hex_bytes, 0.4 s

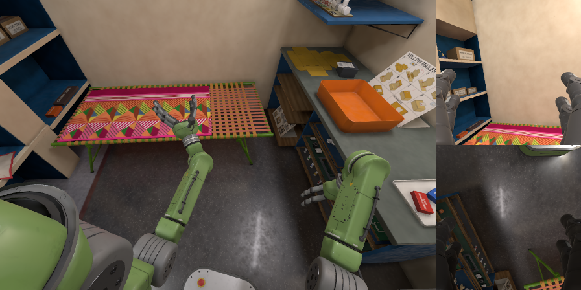R 398 663 266, 0 100 0, -97 0 24, 126, tips 18 -74 147, 18 74 147, -18 74 147, -18 -74 147. L -165 431 569, -41 -40 82, 83 20 51, 126, tips 18 74 147, 18 -74 147, -18 -74 147, -18 74 147. Base. Head 14 50. Camera 1562, 0 77 64, 100 0 0

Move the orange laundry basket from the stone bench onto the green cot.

8008008008008008000008008008008008008008008008008008008007B1C6E6D326093FAC6000800800800800800800800800800800800800800800800800800
